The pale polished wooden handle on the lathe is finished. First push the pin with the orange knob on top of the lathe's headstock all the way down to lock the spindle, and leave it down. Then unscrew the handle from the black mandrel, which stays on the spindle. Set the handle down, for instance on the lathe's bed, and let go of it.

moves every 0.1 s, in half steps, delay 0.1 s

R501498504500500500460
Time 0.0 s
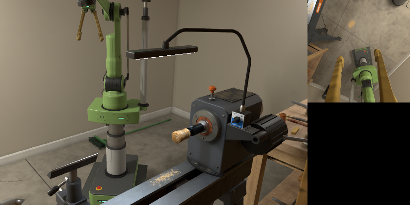C519 R426540585500600500400500504096e437506727

R521498493496500501460
R553498477492498499460
R582500465490498499460
R594500460488498500460
R600500459484498500460
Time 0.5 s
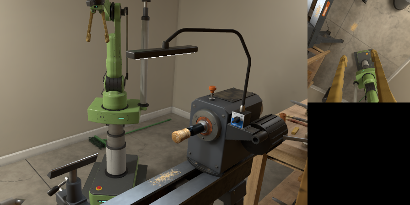C519 R439540579500600495400500504071e437506725

R601498457482496498460
R601500455482496498460
R601502453482496498460
R601500455479496497460
R599500455479496497500
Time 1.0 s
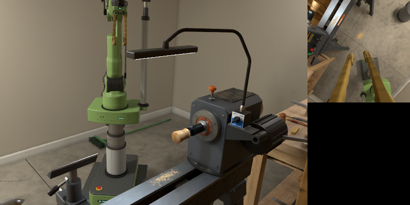C519 R466541567500598479400500500026e439506721

R599500455480496499500
R601502451480496499500
R599502453477496497500
R597502451477496497500
R597502451480496499500
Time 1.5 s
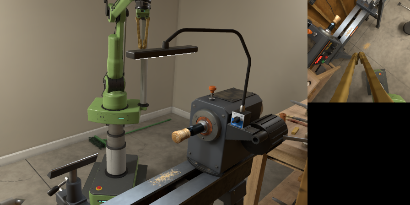C519 R493542554502592461400501497000e444507715

R596504449480496499500
R596506449480496499500
R597504451480496499500
R596506447479496497500
R594508448479496497500
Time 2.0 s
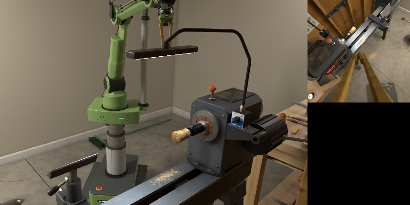C519 R520544540504584446400500494000e452510705

R592510446482498498500
R594512444484498500500
R591514440484496498500
R585516439484496498500
R577522438488498500500
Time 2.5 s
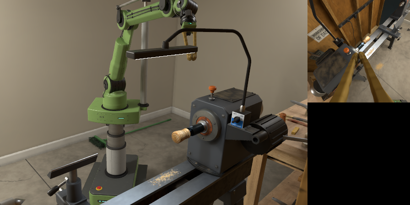C519 R545548524506574433400500491000e464516692

R568528435492498499500
R547528443
R527524458
R511514476
R503504492
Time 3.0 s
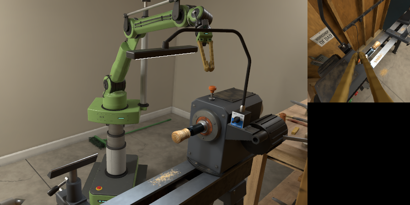C519 R559555509507571430400500490000e476527676

R500498502
hold
hold
R501496504
hold
R501494506
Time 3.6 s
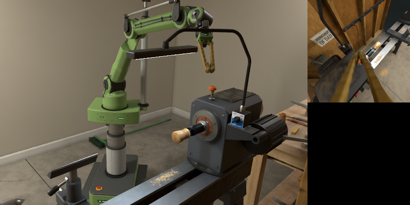C519 R559556508507571430401500490000e477527675

R501492508
R501494506
hold
hold
R502502502
R513526494
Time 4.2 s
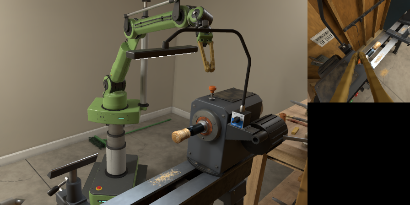C519 R559555508507571430401500490000e477527676

R523552487498500500500
R517556490
R506546499
R501536504
R502534504
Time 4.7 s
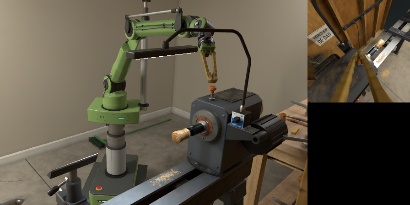C519 R562566506507570429401500490000e478528674

R501528504
R500522502
R500512502
R500510502
hold
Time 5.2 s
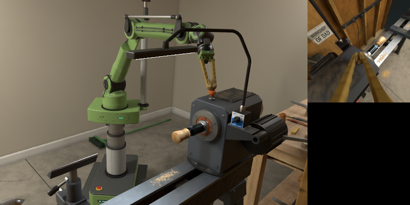C519 R562572506507570429401500490000e478528675

hold
R490480501505504495540
R476454499507508491540
R451452496510510483540
R434474490511514474540
R429496481513518472540
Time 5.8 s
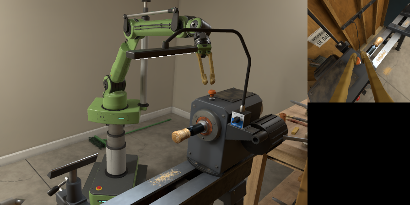C519 R557566506509573432400508495015e475527674

R435508480513518472540
R441518477513516472540
R444520475513516472540
R450522474515518472537
R454526474515518472500
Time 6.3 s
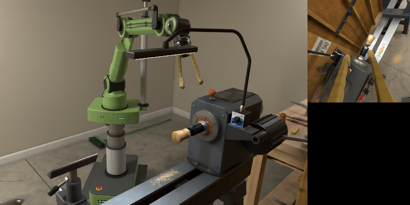C519 R539569499519577439407533513059e467526672

R454530472513518472500
R460532471513518472500
R464536470513516472500
R466538468513516472500
R469542466513518472500
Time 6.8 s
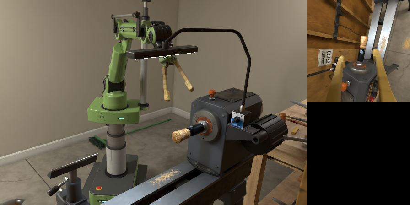C519 R528578490530578445422553533087e461529665

R475548463513518472500
R480554458513516474500
R490560455513516474500
R506568451509512479500
R520574449506508487500
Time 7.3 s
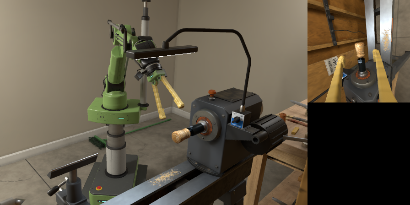C519 R522593479541575449445565552087e458536654

R534576447
R540574448
R540568452500500500500
R537560459
R528546468
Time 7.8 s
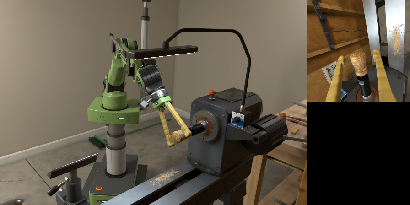C519 R529612466544574450450567556087e464554638

R520530479
R509512491
hold
R500496502
hold
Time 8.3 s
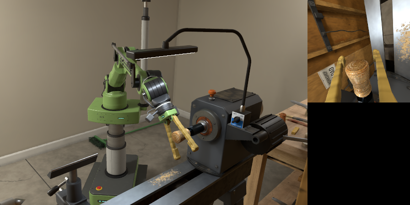C519 R535622459544575450451567556087e466563632

hold
hold
R500496500
hold
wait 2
R515512492500500498468
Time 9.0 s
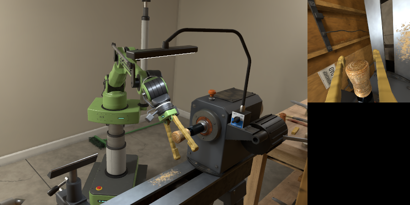C519 R535621459544574450451567556087e466563632

R526526486500498498460
R521522489500498500460
R506502499500500500460
R500496502500500500460
R502498500500500500460
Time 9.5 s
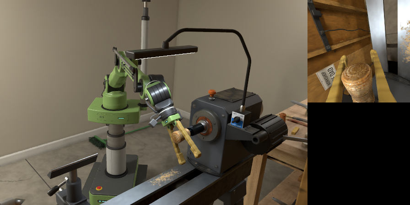C519 R538625457545574450451567555073e468569630

R500496500498500500460
R500496502498500500460
R500498502500500500460
R500498502500500500490
R500498502500500500490
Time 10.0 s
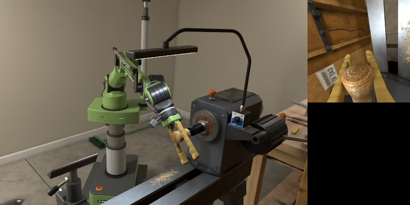C519 R538625457545574450451567555046e468569629

R502496502498500498490
R504492498493500495490
R507488495487500490500
R513482490479500480500
R515476488473500475500
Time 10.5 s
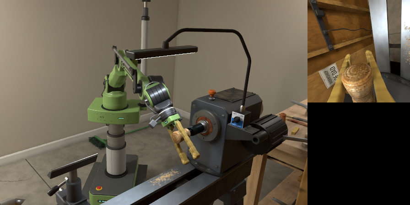C519 R539624456548570447453572552044e468567630

R514472486470500474500
R515470488470500474500
R513470490470500474500
R511468491470500474500
R511468493471500476500
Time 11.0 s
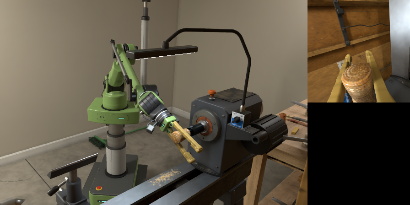C519 R542618452561542432472591531045e465559635

R507472495475500479500
R506482497486500488500
hold
hold
R502498502500500500500
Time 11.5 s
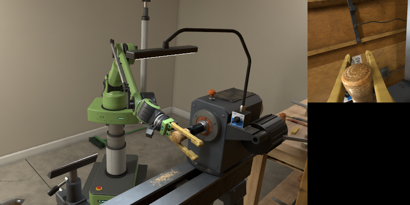C519 R543613451565524428484597518045e464559635

hold
hold
R502498502500500500514
hold
hold
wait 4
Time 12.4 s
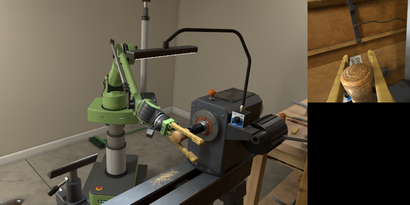C519 R543614451565524428484597518059e464559635

R501502504
R495508511
R474502534
R453496557
R446490565
R453484557
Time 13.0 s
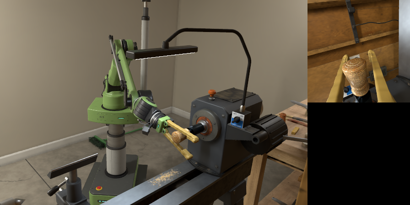C519 R538613458564526428483597519060e462552639

R474470532
R497462506498500498507
R528478470
R550504447
R562518432
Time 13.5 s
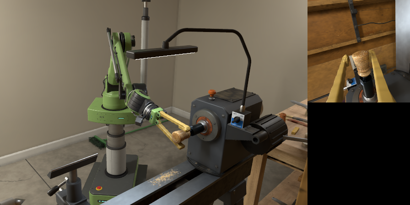C519 R534608462565525428484597518063e459546644

R557524438
R536522465
R508518497
R474506532
R449498557
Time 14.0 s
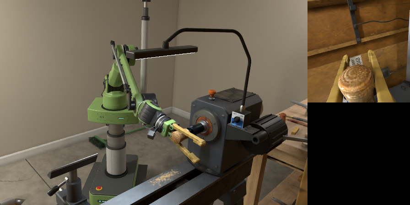C519 R544614451565524428484597518060e465560634

R439490570
R442482566
R466468537
R493462507
R528478470
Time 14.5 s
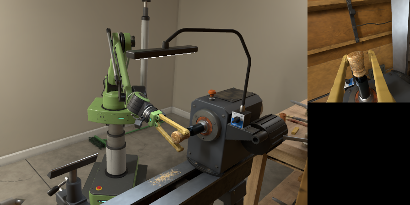C519 R531610464565525428483597519059e458545645

R550504447
R562516434
R557524440
R536524463
R509518495
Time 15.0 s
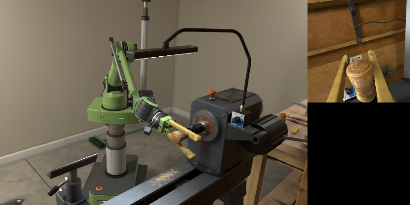C519 R541612453565523428485597518061e464558635

R474504532
R449498559
R439490570
R444482566
R467468539
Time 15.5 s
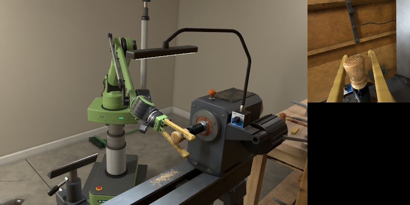C519 R535613460564525428483597519060e460550641

R493462509
R528480470
R549504445
R560516434
R555524438
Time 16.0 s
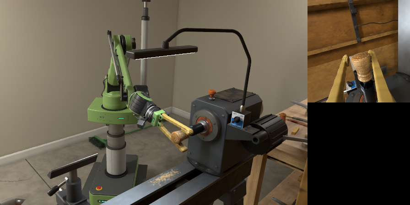C519 R535609460565525428484597518061e461550641

R536522463
R509518495
R474506532
R449498559
R439490570
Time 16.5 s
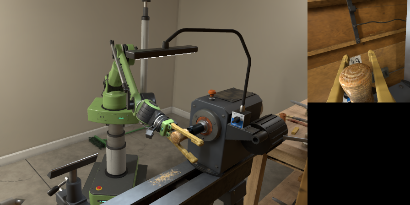C519 R541614452565525428483597519060e464558635

R444482566
R467468539
R493462507
R530480466
R551506443
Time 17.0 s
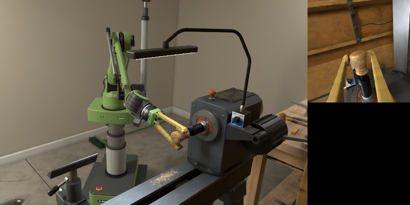C519 R531608463565525428483597518059e458545645

R548510447
R529504472
R513496490
hold
hold
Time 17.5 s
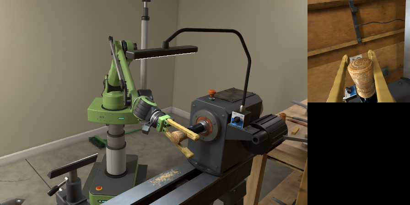C519 R539611453565523428485597517060e462555637

R501510504
R495524511
R478518529
R458498548
R454492552
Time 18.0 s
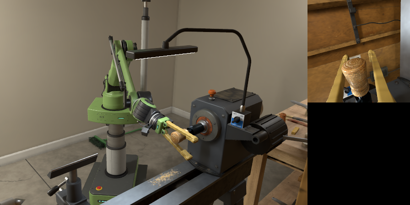C519 R538613456565524428484597518060e462553638

R461486545
R477472527
R498462502
R528478468
R549504445
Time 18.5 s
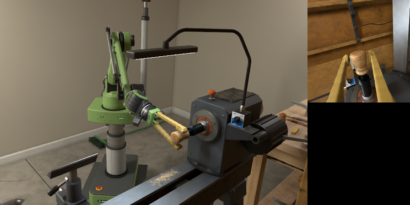C519 R531608463565525428483597518059e458544645

R563518429
R557524438
R536524463
R509518495
R474506532
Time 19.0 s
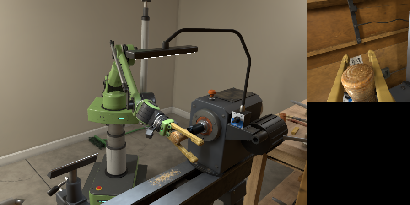C519 R543614449565523428485597518059e464561633

R447498559
R437488573
R440482566
R465466539
R493462507
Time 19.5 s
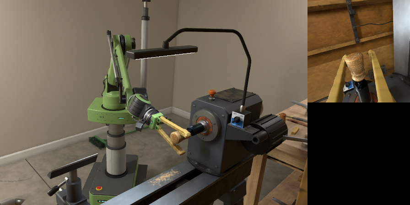C519 R532612462565525428483597519061e458547643

R530480470
R551504445
R563518429
R556524436
R536522463
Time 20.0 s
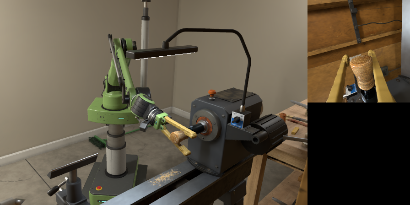C519 R539611454565524428484597518061e462555637

R507518495
R474506532
R447498559
R437490573
R440482568
